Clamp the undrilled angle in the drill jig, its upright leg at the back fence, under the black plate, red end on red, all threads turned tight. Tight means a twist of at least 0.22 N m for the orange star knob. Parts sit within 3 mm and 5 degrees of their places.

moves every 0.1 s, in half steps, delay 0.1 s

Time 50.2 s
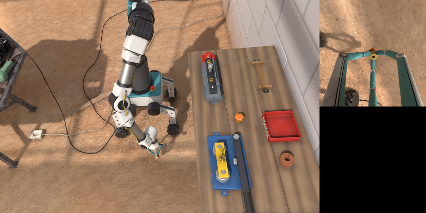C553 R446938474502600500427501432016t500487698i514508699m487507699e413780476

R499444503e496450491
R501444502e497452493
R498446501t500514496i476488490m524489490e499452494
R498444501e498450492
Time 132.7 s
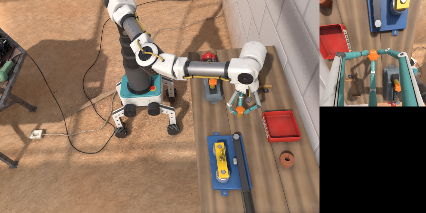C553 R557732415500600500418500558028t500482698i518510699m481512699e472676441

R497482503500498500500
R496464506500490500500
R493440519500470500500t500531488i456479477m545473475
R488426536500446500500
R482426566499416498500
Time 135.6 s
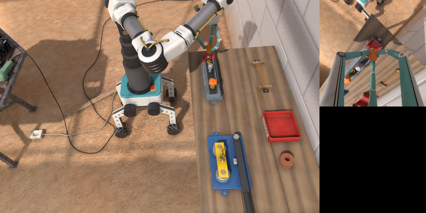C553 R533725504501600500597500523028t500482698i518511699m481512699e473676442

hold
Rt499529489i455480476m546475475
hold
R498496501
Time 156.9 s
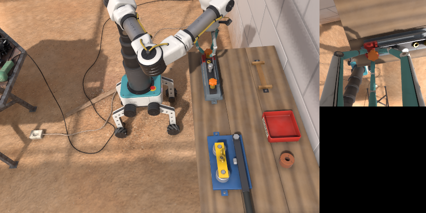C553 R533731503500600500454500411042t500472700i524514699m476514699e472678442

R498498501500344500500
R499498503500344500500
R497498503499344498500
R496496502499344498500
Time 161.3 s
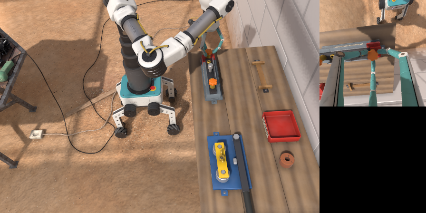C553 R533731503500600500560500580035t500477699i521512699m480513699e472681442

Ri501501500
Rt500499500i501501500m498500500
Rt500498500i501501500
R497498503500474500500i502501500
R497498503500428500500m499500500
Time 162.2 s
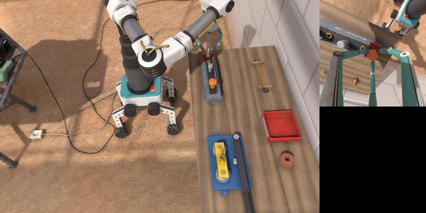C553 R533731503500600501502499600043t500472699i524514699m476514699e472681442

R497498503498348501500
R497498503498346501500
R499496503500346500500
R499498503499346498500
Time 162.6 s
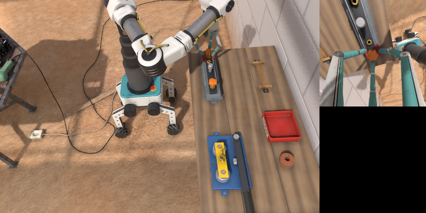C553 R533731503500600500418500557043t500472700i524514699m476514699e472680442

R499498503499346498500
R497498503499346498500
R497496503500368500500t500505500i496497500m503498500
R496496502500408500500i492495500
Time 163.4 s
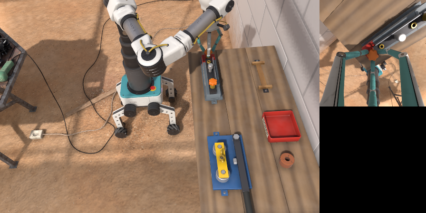C553 R533731503500600500409500458034t500478700i521512699m480512699e472679442

R496498502500618500500t500508498i491495498m507495498
R498498501500640500500t500523492i474486490m523486490
R498498501500646500500t500535486i461478481m537478481
R497498503500648500500t500529489i468482486m530481486
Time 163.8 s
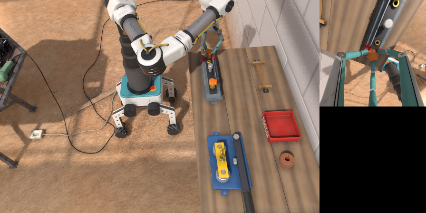C553 R533731503501600500405500531028t500480699i518511699m483511699e472679442

R497496503500648500500t500524492i473484489m526483489
R495496504500650500500t500526490i469481486m530480486
R495496504501650502500t500530488i465479483m533478483
R495496504500650500500t500533487i462477481m537476481
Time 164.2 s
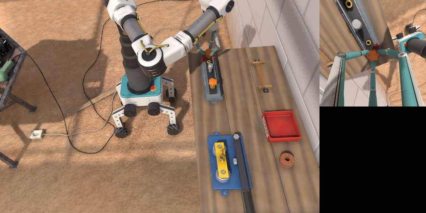C553 R533731503501600500451500587028t500480699i518511699m483511699e472680442

R497496503500650500500t500517494i480488492m520488492
R497496503500650500500t500499500i501500500m501500500
R497496503502628499500m499501500e492498497
R497496503502590499500t500499500i501501500m499501500
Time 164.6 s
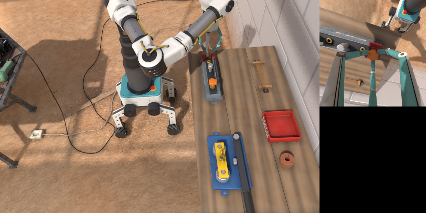C553 R533731503500600500541500591032t500478699i520511699m482512699e472681442

R497496503500550500500t500499500i501502500m498501500
R497498503500522500500t500498500i502502500m498500500
Rt500495500i504503500m496501500
Rt500495500i503501500m496501500
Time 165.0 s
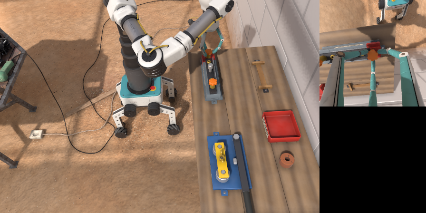C553 R533731503500600500560500580038t500475699i522513699m479513699e472681442

hold
Rt500499500
R499494503t500497500i503502500m497501500
R498484501
R498470496500498500500m497501500
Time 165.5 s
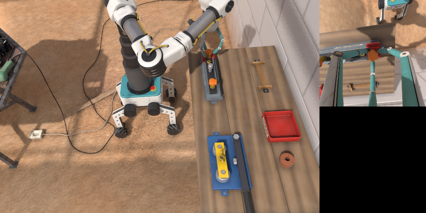C553 R532731503500600500560500580046t500470699i525514699m475515699e472681442

R499460487500480500500
R498456477500460500500
R498460468500432500500
R498466461500412500500
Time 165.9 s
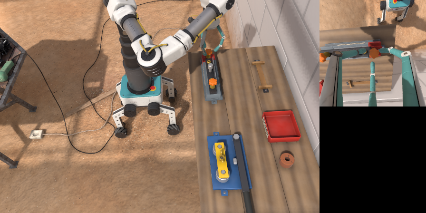C553 R533726501500600501553499585050t500469699i527515699m473515699e472679442

R497474460500394500500
R498480457500384500500
R498486457498376501500
R499492459497374499500
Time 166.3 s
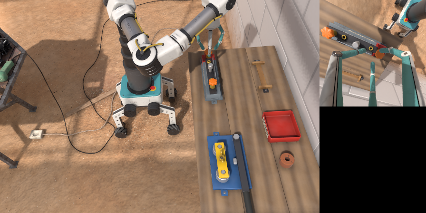C553 R533722495500600501501499600050t500469699i527515699m473515699e468676440

R498494461499372498500
R498496461500372500500
R497496464500372500500
R497496464500372500500
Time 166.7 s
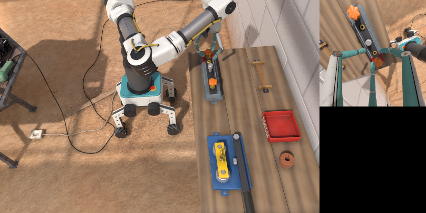C553 R533721487500600501428499569050t500469699i527515699m473515699e463674437

R499496465499372498500
R499496465499372498500
R498496466499372498500
R498498468500372500500
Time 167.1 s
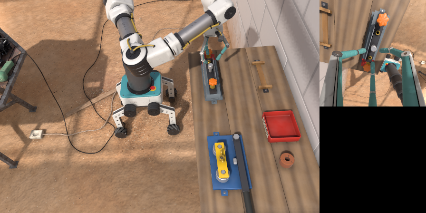C553 R533721481500600500401500513050t500469699i527515699m473515699e460672436

R498498466500372500500
R498498466500372500500
R498498466500372500500
R498496466499372498500
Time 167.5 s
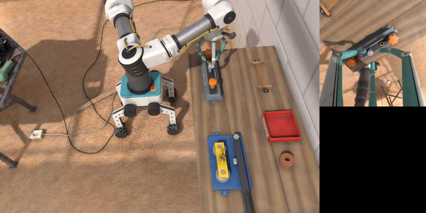C553 R533721474499600500423500436050t500469699i527515699m473515699e456670435

R498498466499372498500
R497498464499372498500
R497500464500372500500
R498500461500372500500
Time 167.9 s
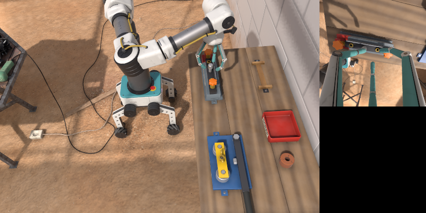C553 R533721468500600500485500401050t500469699i527515699m473515699e453669434

R499502463500374500500
R499504463500378500500
R499508463500386500500
R498512466500392500500
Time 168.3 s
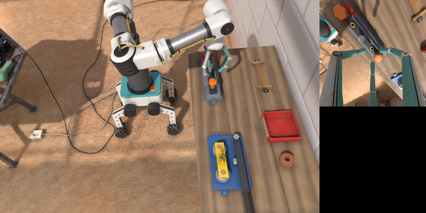C553 R533722462500600500546500411050t500469699i527515699m473515699e451668434

R497518469500402500500
R498522472500412500500
R497526479499422498500
R498530486499434498500t500502500i498499500m502499500
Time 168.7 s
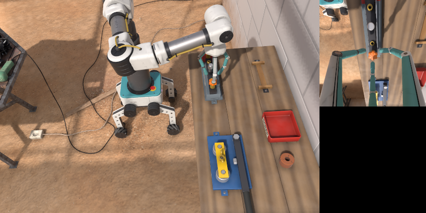C553 R533725456500600500590501456050t500469699i527515699m473515699e448666433

R498530495499454498500t500504499i495498499m505497499
R497526499t500514496i483490495m518490495
R498516501t500501500i498499500m502499500
R499506503t500509498i489493497m511494497
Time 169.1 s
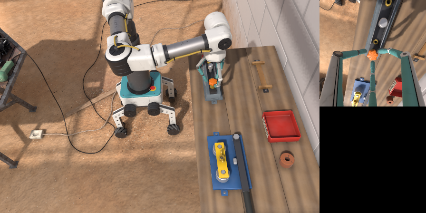C553 R533730454500600500598500480032t500477697i519511697m480511697e447666433

Rt500493503i507504503m494504502
Rt500495502i507504503m494504502
Rt500493502i509505503m493505502
Rt500499500i503501500m498502501
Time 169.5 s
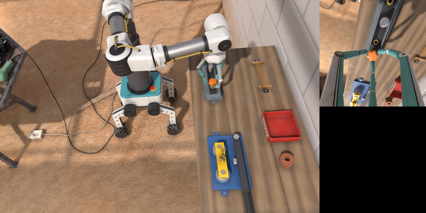C553 R533731454500600500598500480044t500472700i525514700m475514700e447666433

Rt500507500i493496499m506497500
Rt500513500i488493499m511493500
R498496501500502500500i489494500m511493500
Rt500508497i490495497m511493496
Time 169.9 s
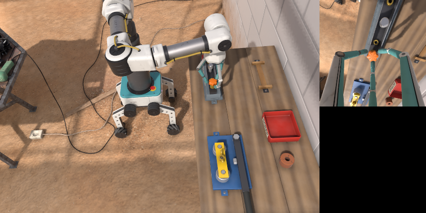C553 R533731454500600500598500480032t500478700i519511700m480512700e447666433

R498496501500506500500t500520492i476486489m527485488
R499498503500508500500t500532486i462478480m540477479
R499496503500522500500t500533486i461477479m541476478
R499494503500540500500t500530488i464479482m537478481
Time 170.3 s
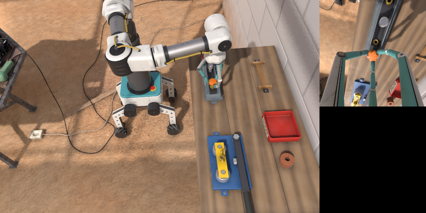C553 R533731454500600500597500477029t500480699i518510699m482511699e447666433

R499494503500572500500t500522492i471484487m529481487
R499494503500608500500t500524491i468484485m530479485
R499494503498634501500t500528489i463482482m534477482
R499494503498648501500t500523492i470485487m528481487
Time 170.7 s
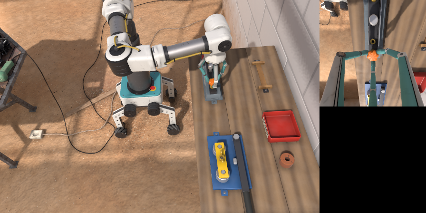C553 R533731454500600500584500445029t500480698i519509699m483512699e447666433

R497494503500654500500
R497494503500656500500m528480487
R497494503500658500500
R497494503500656500500
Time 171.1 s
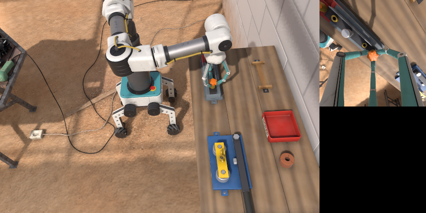C553 R533731454500600500514500401029t500480698i519509699m482512699e447666433

R497494503500656500500
R497494503500656500500
R497494503500654500500i469486487
R497494503500646500500
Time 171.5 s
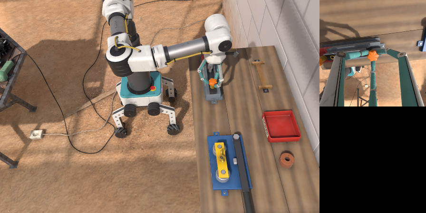C553 R533731454500600500424500435029t500480698i519509699m482512699e447667433

R497494503500632500500
R497494503500616500500t500526490i465483484m532477484
R497494503500604500500t500530489i461481481m536474481
R497494503500596500500t500533487i457479478m539472478
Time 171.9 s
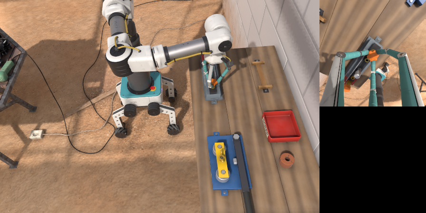C553 R533732454500600500400500503028t500480698i518510699m482511699e447667433

R497494503500594500500
R498494505500592500500
R498494505498592501500
R498494505498592501500
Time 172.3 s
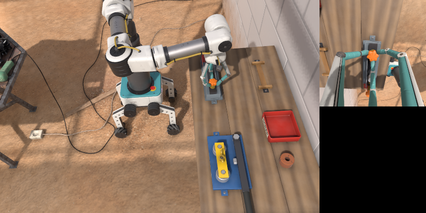C553 R533732454500600500416500554028t500480698i518510699m482511699e447667433

R498494505500592500500e499494498
R498494505499592498500
R497494503499592498500
R498494505500590500500
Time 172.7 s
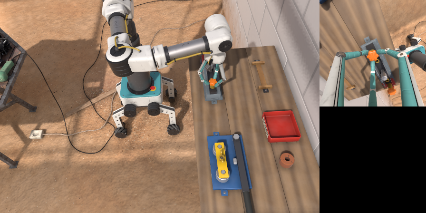C553 R533732454500600500454500589028t500480698i518510699m482511699e447666433

R500494504500590500500
R500494504500592500500
R499494503500592500500
R499494503500592500500
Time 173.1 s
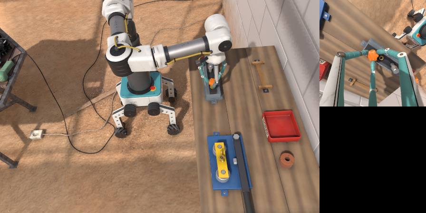C553 R533732454500600500498500600028t500480698i518510699m482511699e447666433

R499494503500592500500
R500494504499592498500
R500494504499592498500
R499494503499592498500t500529489i462481481m536475481
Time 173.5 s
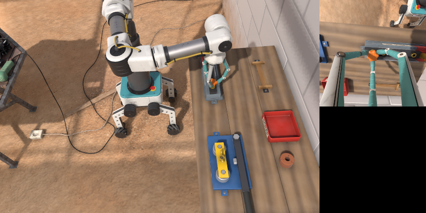C553 R533732454500600500554500584028t500480698i518510699m482511699e447666433

R499494503500590500500t500533487i458478478m540473478
R499494503500586500500
R499494503500570500500
R499494503500544500500
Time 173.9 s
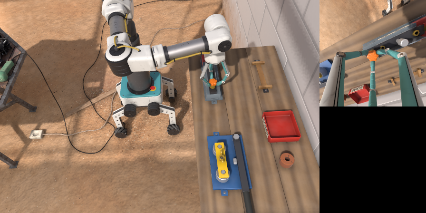C553 R533732454500600500588500548028t500480698i518510699m482511699e447666433

hold
hold
hold
hold
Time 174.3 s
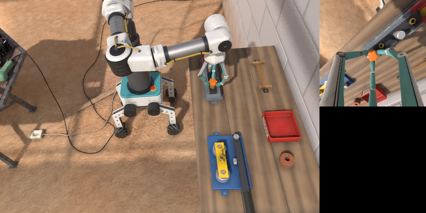C553 R533732454500600500594500535028t500480698i518510699m482511699e447666433

R499494503500496500500t500517494i478489491m521485491
R499494503500492500500t500501500i500500501m500500501
R499494503500486500500t500499500i501500500m499500500
R497494503498478501500t500499500i501501500m499501500
R497496503498462501500t500499499i501501499m499501499
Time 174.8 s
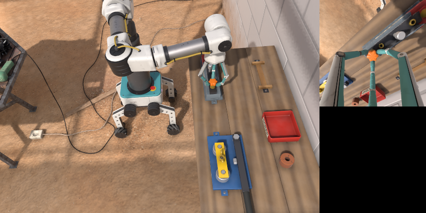C553 R533731454500600500592500539032t500477699i519510700m480511700e447666433

R499496503500440500500t500498499i502501499m499501499
R499498503500408500500t500497500i503501500m498502500
R498498501500380500500m498502500
R496498502500360500500i502501500m498502500
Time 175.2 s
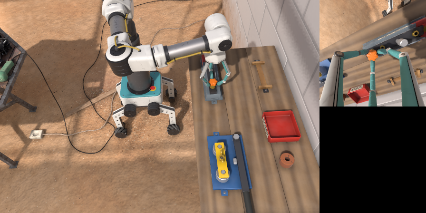C553 R533731454500600500576500564037t500475698i521512699m478512699e447666433

R497496503500352500500i502501500
R497496503500348500500t500499500i501501500m499500500
R499496503500348500500
R499498503500346500500i500501500
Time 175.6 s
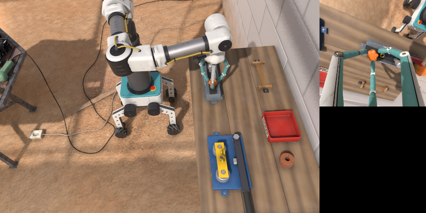C553 R533731454500600500495500600041t500473699i524513699m476514699e447666433

R498496501500348500500
R498498501500348500500t500499500
R499496503500348500500
R497498503500346500500
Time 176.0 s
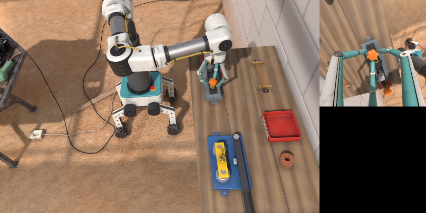C553 R533731454499600500421500561042t500472699i524514699m476514699e447667433

R497498503500346500500
R496498502500348500500
R498496501502348499500
R499496503502348499500
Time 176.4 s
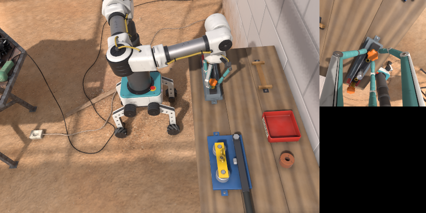C553 R533731454499600500402499478042t500472699i524514699m476514699e447667433

R499496503502348499500
R499496503499348498500
R499496503499346498500
R499496503500346500500
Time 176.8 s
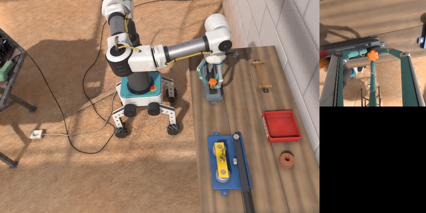C553 R533731454500600500453500412042t500472699i524514699m476514699e447667433

R497498503500346500500
R497498503500348500500
R496498502500354500500
R498496501500380500500
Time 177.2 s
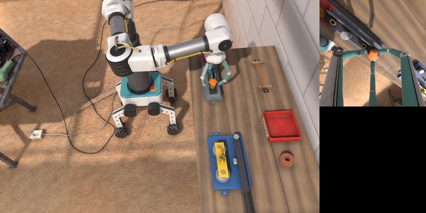C553 R533731454500600500528500404042t500472699i524514699m476514699e447667433

R498496501500414500500
R499498503500452500500
R499498503500478500500
hold
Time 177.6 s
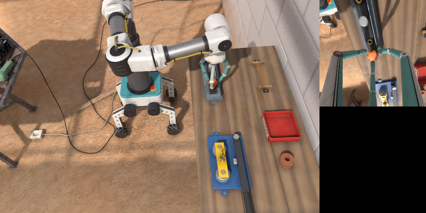C553 R533731454500600500576500435042t500472699i524514699m476514699e447667433

R499496503
hold
hold
hold
R497498503t500501500i498499500m502499500
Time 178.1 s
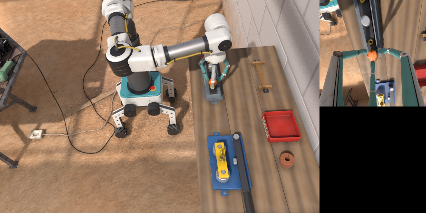C553 R533731454500600500577500436042t500472699i524514699m476514699e447667433

Rt500507500i494496500m507496500
R496498502500502500500t500510500i491495500m509495500
R496498502500504500500t500510500i497498500m504498500
R496498502500508500500t500499501m501499500
R499498503500512500500t500510497i483490494m517490494
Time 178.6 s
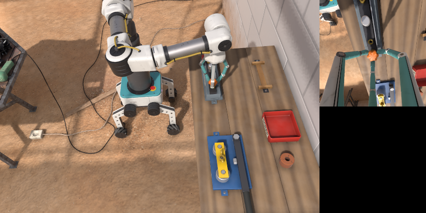C553 R533731454500600500577500436032t500479699i520511700m480512700e447667433

R499498503500530500500t500523491i466481485m533480485
R499498503500554500500t500534485i455475476m544474476
R497498503500592500500i456477477
R499496503500622500500m542474477
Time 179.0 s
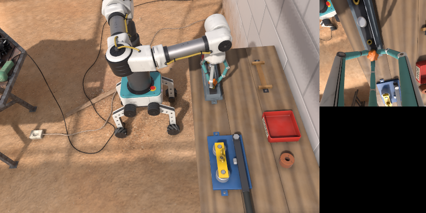C553 R533732454500600500562500422028t500481698i519510699m483511699e447667433

R498496501500644500500t500531487
R498496501500652500500m541473477
R498496501500656500500
R496496502500652500500
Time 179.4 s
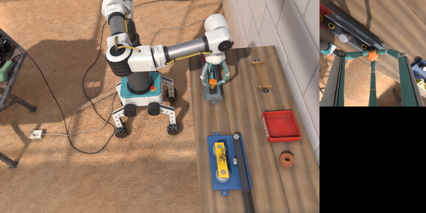C553 R533732454500600500487500401028t500481698i519510699m483511699e447667433

R496496502500640500500
R496496502500626500500
R496496502500610500500i455478477m541474478
R496496502500600500500
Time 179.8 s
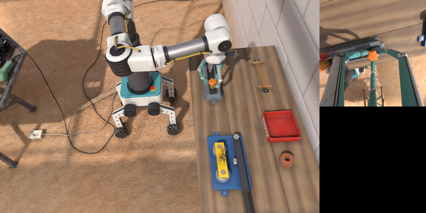C553 R533732454500600500426500433028t500481698i519509699m483511699e447667433

R497496503500594500500
R497496503500592500500
R497496503500592500500
R495496504500592500500i455479477
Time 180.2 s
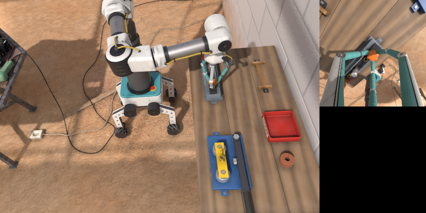C553 R533732454500600500401500489028t500480698i519509699m483511699e447667433

R495496504500592500500
R495496504500592500500
R495496504500592500500
R495496504500592500500
